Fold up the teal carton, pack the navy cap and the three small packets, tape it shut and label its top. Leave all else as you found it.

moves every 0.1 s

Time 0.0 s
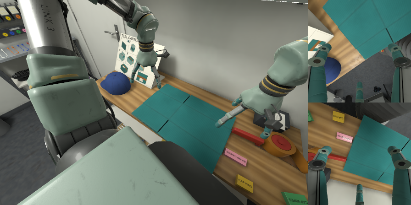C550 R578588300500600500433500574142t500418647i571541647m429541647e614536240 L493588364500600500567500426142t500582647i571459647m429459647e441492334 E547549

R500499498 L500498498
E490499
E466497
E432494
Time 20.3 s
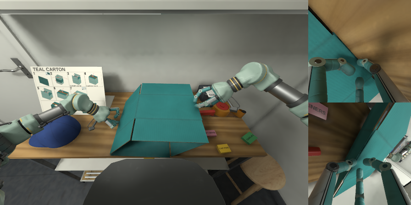C546 R555598341430571504429430504020t500483646i516509647m484509647e630569279 L446641347557582510418556512010t500501647i517490609m483490609e375583283 E500545

R496487500 L535501496
R495489500t500495502 L535501496
R495490500 L535501496500500499500t500495498
R495491500t500492504 L534501496
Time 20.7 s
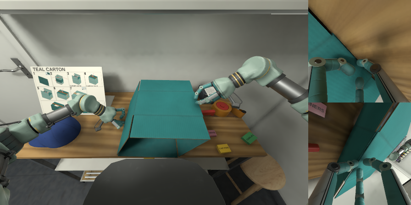C546 R555592342430571503429430503016t500488644i516509647m484509647e629567280 L455641346557582510418555511010t500500646i517490609m483490609e378585285 E500545

R495493500500499501500t500490505 L533500496
R495495500t500488505 L531500496499500499500
R496495501t500491503 L528500496500499499500
R496495500500499500500m500499500 L526499496t500498499
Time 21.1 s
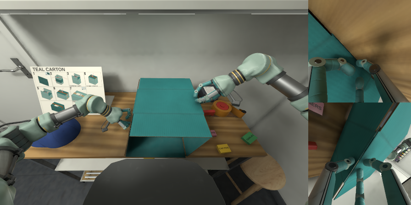C546 R553590342429571503429429502024t500477649i515510646m485510646e628566281 L464642345557582510418556510011t500498646i517490609m483490609e382587288 E500545

R496496500t500500499i501499500 L524499496
R496497499500499500500t500502499 L523499497e512503511
R496498499t500504499 L520499497t500499499
R497499499500499500500t500505498i499498499m501498499 L518499498
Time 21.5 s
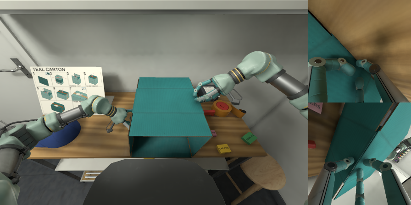C546 R553589342429571502429429502024t500476648i515510646m485510646e628565282 L469642344557582511418556510011t500498646i517490609m483490609e384588290 E500545

R500502499t500510496i494495497m507495497 L513499498500500500500
R503504499500499501500 L506498498
R502505499 L489492498500500499500t500500501
R498506499499500500500 L473484498501501497500
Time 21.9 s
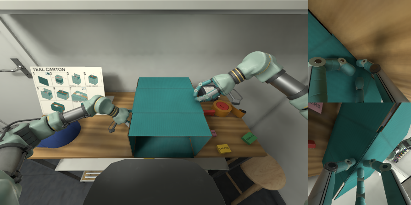C546 R553589342429570502430429501019t500480647i513511645m488511646e628566282 L472641344557582511418556510010t500499646i517490609m483490609e385588291 E500545

R490505499499500497500i496494498 L455471499502503491500
R480505499499500494500 L444460500504505485500t500501500
R467505499500500490500 L438452500505507480500
R456507499500500487500 L437447500506508477500
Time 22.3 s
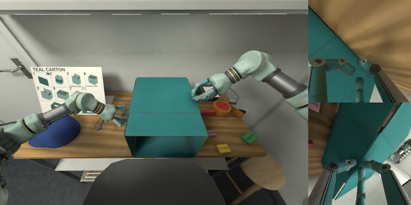C546 R549589343432573502427431501014t500483646i509511644m491511644e626565285 L457631344567574510426565515010t500499646i517490609m483490609e375584282 E500545

R448510499500500484500t500504499 L440444500506508475500
R445513499499500482500 L443441499507509474500
R445517499499500482500 L449438498507509473500
R449520499500500483500i499493499m501493499 L454435497508510472500
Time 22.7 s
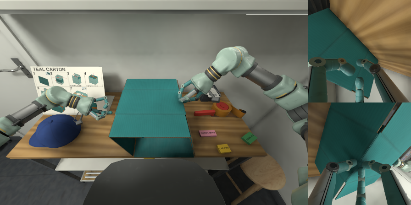C546 R535591343443582501418443501014t500484646i509511645m492511645e616562297 L441616344583556507444580523010t500500646i517490609m483490609e368579273 E500545

R456521499500500485500t500502499i500494499m500494499 L459434495508510471500
R464520499500500487500t500501500i501495500m498495500 L465436494508509473500
R474516499500501490500t500499501i502497501m497497501 L473446495506508478500
R483512499500501493500i503498501 L482460496505506484500
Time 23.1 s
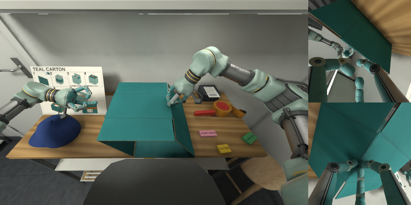C546 R521598343457590501410457502010t500485645i509508644m492508644e604560306 L428593343597526501475590535010t500500647i517490609m483490609e367577272 E500545

Ri504499501m495500501 L490475497503504490500
R497503498500500497500t500497501i507501503m492502503
Ri508501503m492502503
R500500498i507501502m493501502 L501497498500500499500
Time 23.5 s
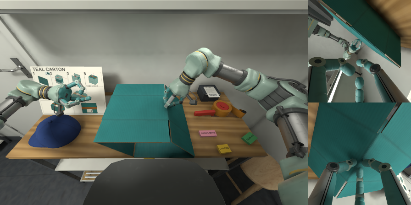C546 R518600343461592501408461502018t500483647i514509646m485509646e601559308 L425587342598518498484591538010t500500647i517490609m483490609e367577272 E500545

Ri506501501
Rm497500501
Lt500501500
Ri501500501m499500501 Lt500512505i503498511m497498511
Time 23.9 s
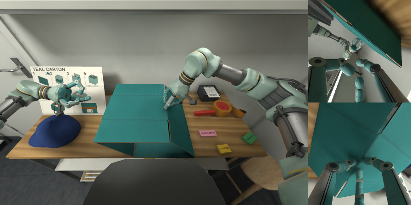C546 R518600343462592501408462502024t500482647i519510647m482509647e601559308 L425587342599517498485591537010t500500646i517490609m483490609e367577272 E500545

Ri498499500 Lt500536509i517490531m483490531
Ri496499499m500499500 Lt500558506i540477537m460477537
Rm501500500 Lt500561497i547473524m453473524
Lt500541493i533481507m467481507
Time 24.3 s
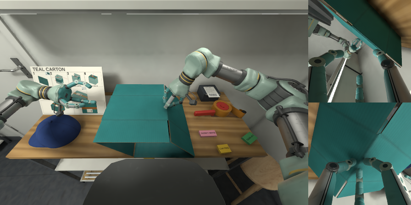C546 R518600343461592501408461502022t500482647i517509647m482509648e601559308 L425587342599517498485591537083t500547656i544475646m456474646e367577272 E500545

Rm501500500
Rm501499499 Lt500511496i508496499m493496499
R501499499m502499499 Lt500507497i505497499m495497499
R503498499500500501500 Lt500501498i500500499m500500499
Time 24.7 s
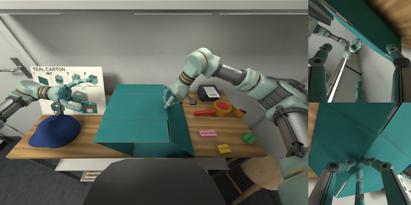C546 R518600343461592501408461502021t500482647i516509647m483509647e601559308 L425587342599517498485591537142t500580647i571459647m430459647e367577272 E500545

R511493499500500504500 Li498501500m502501500
R522486498500500508500t500499500i501501500m500500499 Lt500495500i497501500m503502500
R538478498500500513500 Lt500495501i495503502m505503502
R552473498500500517500t500496500i503502500m497502500 Lt500485503i481511505m518511505
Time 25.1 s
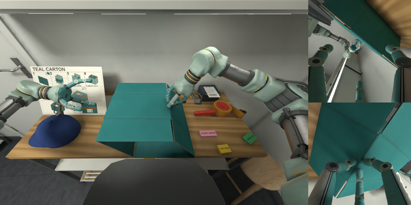C546 R523597343455590501410455502021t500481647i516510647m484509646e607560304 L425587342599517498485591537137t500576647i567461647m433462647e367577272 E500545

R564473499500500520500i504502500 Lt500497499i497502499m503502499
R572476499500500522500t500497500i504502500m497502501 L502499499
R576482499500500523500t500496500i504502500m496502500 L505502499t500504499i505497498m495497498
R577489499501500523500m496502500 L510506500500500499500t500491502i488507502m512507502
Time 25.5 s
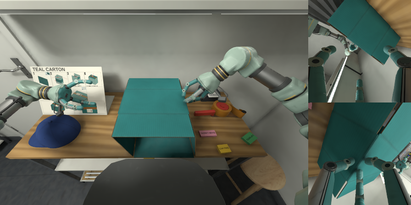C546 R543589342437577501423437502030t500477647i520512647m481511647e623563289 L425587342598517498485591537128t500572647i562464647m438464647e367577272 E500545

R577497499501500522500t500495500i504502500m495503500 L521514500500500497500t500497500i498501499m502501499
R576502498502500522500 L531521500500500496500t500495499i497502498m504502498
R576501497503499521500t500495500i505503500m495503500 L540529501500500494500t500499499m499499498
R573500495505498521500i503502500m497502500 L546534501500500493500t500495499i495503499m503501499
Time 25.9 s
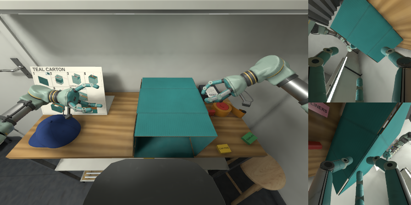C546 R566588342420560502440420501041t500471647i524514647m475514647e632567275 L433593343599514498488592537114t500565647i556468647m444468647e369582273 E500545

R565505487508496523500t500495500i505503500m495503500 L549536501500500493500t500492500m504502500
R554515480511495526500i503502500m497502500 L550536500500500493500i492504500m507504500
R540527479514494528500t500494500i505503500m495503500 L548533500500499494500t500491500i495503500m504503500
R526537484516495529500t500497500i503502500m497501500 L545531499500499494500t500493500i495503500m507504500
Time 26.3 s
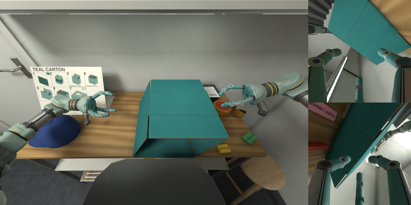C546 R584591337407537502463408490052t500466647i529517647m471517647e636571265 L448604343600506498495593537098t500557647i549472646m450471647e375592276 E500545

R509546497519496527500t500493500i507504500m493504500 L540527499500500495500t500494500i495503500m504503500
R495551509520497524500t500497500i503502500m497502500 L535523499500500496500t500495500i495503500m504503500
R488545514518497519500t500494500i505503500m495503500 L526517499500500497500t500496500i495503500m504503500
R487535513514498513500 L518511499t500501500m505502500
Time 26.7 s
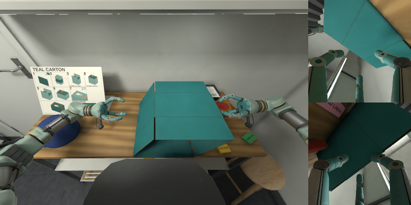C546 R585605338401510502490405470064t500460647i534520647m465520647e630584269 L460612343600501498500593537085t500549647i544475646m455474647e380600277 E500545

R491520507508499508500 L510506499t500496500i494503500m506503500
Lt500487498i484509498m515509498
R497502499502500501500 Lt500496500i495503500m505503500
L500499498t500504500i505497500m496498500
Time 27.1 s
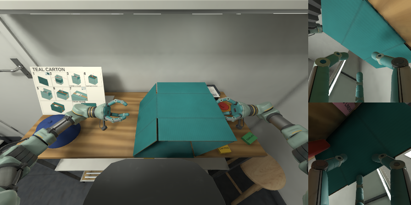C546 R584610340400503502497407463069t500457647i537521647m463521647e626589273 L462614343600500498501593537062t500541646i533481646m466481646e382602278 E500545

Li509495501
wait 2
R499498499
hold
Rm499501500 L498498499
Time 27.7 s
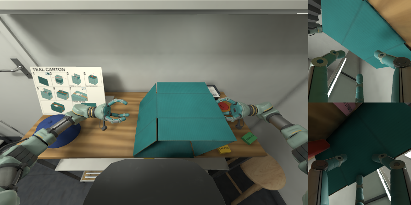C546 R583611340400503502496407463069t500457647i537521647m463521647e626589273 L462614343600500498500593537079t500548646i541476647m459476646e382602277 E500545

hold
hold
hold
hold
R494499499i501500500m499501500 L503499499
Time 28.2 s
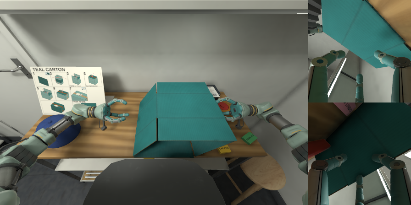C546 R583611341400503502496407463069t500457647i537521647m463521647e626589273 L462614343600500498500593537079t500548646i541476647m459476646e382601277 E500545

R487500499t500498500i502501500m497502500 L507499499
R475502499500500501500 L514499499
R464504498t500497500i503502500m496502500 L518499499
R456505498500500502500m496502500 L519499498
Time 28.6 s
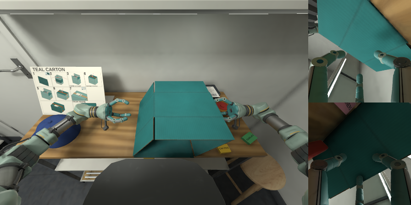C546 R578612341400502502497407463074t500455647i539522647m460523646e625591272 L465614343600500498500593537079t500548646i541476647m459476646e383602278 E500545

R451504499500500502500t500497500i503502500m496502500 L517499498
R450505499500500502500i502501500m497501500 L513499498
R452504499500500502500 L510499499
R461502499 L508498499
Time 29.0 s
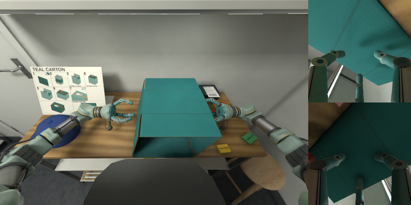C546 R565613341400500502499407463080t500452647i541524647m457525646e623595272 L470614343600500498500593537079t500548646i541476647m459476646e385604279 E500545

R471501498 L506498499
R482499498 L505498499
R488499498m501499500
hold
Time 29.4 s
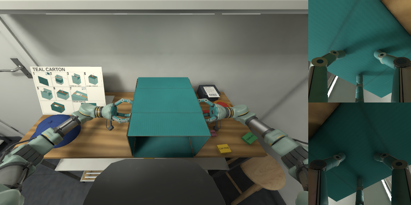C546 R556614341400499502500407463082t500452647i541524647m456526646e622597271 L471614343600501498500593537079t500548646i541476647m459476646e385604279 E500545

hold
Rm503498500
hold
Rm504497501 Lm500499501
hold
R497498499m504497501 L504498498t500500501
R496493499499500499500m505497501 L504492498499500500500
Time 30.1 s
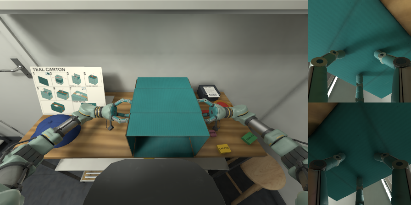C546 R555614341400499502500407463081t500452647i542524646m457525647e622598272 L471614343600500498500593537079t500548647i541476646m459476647e385604279 E500545

R496485498496500499500 L503484498497500500500i501499501m499499501
R494470497488500499500i500501501m504497500e509484501 L501469497489500500500
R491458496479499500500 L498457496480500500500
R489451495472499499500i499502501m503498500 L496450495472500500500i500499501
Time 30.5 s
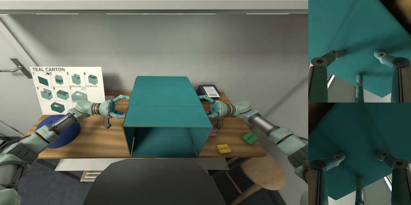C546 R555607341400499502500404472080t500452647i543523647m459523647e625594271 L470607343600500499500596528079t500548647i542476646m459477647e382600279 E500545

R488450495468499500500 L495450494467500500500t500500499m498498500
R488453495465500499500i498502500m502499500 L495454494465500500500
R487459494464500500500i497502500m502500500 L495459494465500500500m498497500
R487466494464500500500 L495466494465500500500m498497500
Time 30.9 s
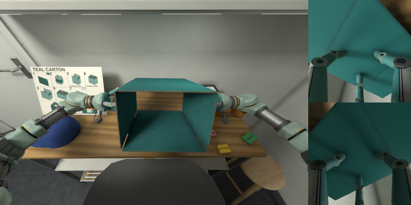C546 R552592340400499502501401512080t500452647i543523646m459523647e629587270 L468592341600500498500599488080t500548646i542476647m459477647e377592279 E500545

R487472494464499500500m502500500 L494472494464500500500m498497500
R487479494464499500500i497503501 L494479494464500500500
R488485493464499499500 L494486494464500500500
R488492492464499499500m502500501 L494492493464500500500i500500501
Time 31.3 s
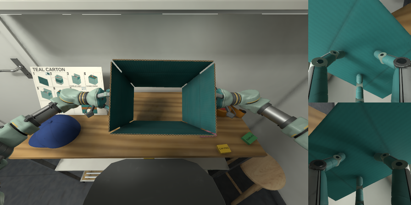C546 R549586339400499502502410544079t500452647i541524646m459523646e631582270 L465586340600500498499590456080t500548646i541476647m458476646e373585278 E500545

R488498492464499499500 L495498492464500501500m498498501
R487505492464499500500 L494505492465500501500
R487511492464499500500i500502501m503500500 L495511492465500501500i501500500
R487518492465499500500 L495519492465500500500i502500500
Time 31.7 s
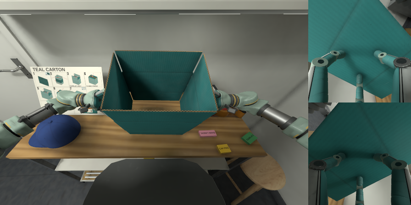C546 R546588337400499502502437577079t500452647i540524647m458525647e631580270 L462588338600500499499563423080t500548646i540476647m457475647e371582277 E500545

R488522492467499500500i501502501m503499500 L495522492467501500500m500499500
R490523493474499500500i501502500 L497523493474501500500
R492520494481499500500 L499520494481501500500i503499501
R494515496i502501500 L501515496
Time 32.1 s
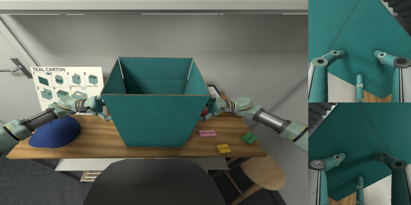C546 R544595335400499503503460592080t500452647i540524647m458525647e631582270 L460595337600500499499540408080t500548646i540477646m457475646e370583275 E500545

R495510497m503498500 L502510497i504499501m501499501
L503505498
Rm502498500
hold
